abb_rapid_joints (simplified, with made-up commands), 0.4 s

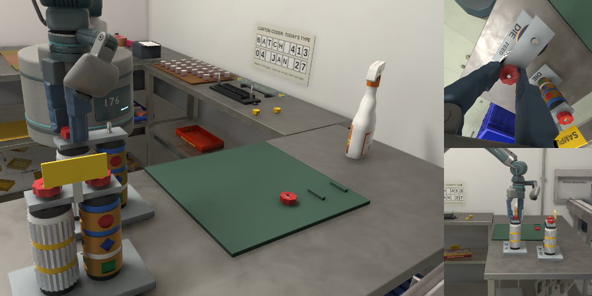R joints 40 45 82 0 53 51, 520 -417 192, 0 0 -100, 100 -2 0, 32. Torso joints 249. Camera 1083 -843 477, -48 78 -41, 83 55 7
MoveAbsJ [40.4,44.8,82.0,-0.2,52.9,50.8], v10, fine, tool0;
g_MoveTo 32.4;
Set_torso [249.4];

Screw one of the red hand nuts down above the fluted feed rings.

MoveAbsJ [41.7,45.1,81.3,-0.2,53.5,107.8], v40, fine, tool0;
g_MoveTo 22.6;
